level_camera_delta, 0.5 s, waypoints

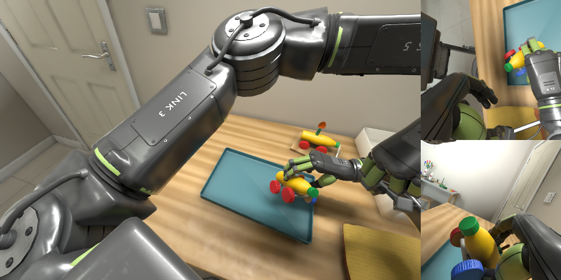R 231 425 275, -65 76 3, -71 -61 35, 34, tips 16 21 124, 24 70 125, 6 70 125, -10 43 56, -22 42 51. L 326 271 178, 45 89 -3, 89 -44 15, 35, tips 15 -22 124, 24 -72 125, 7 -72 126, -10 -40 66, -21 -39 59. Base. Camera 1349, 0 69 72, 100 0 0

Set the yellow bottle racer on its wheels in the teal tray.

R449537534541473506485t501529491i498487497m500488497r500499500l500500500 L499500500500500500499t500500500i500500500m500500500r500500500l501500500 B500500500
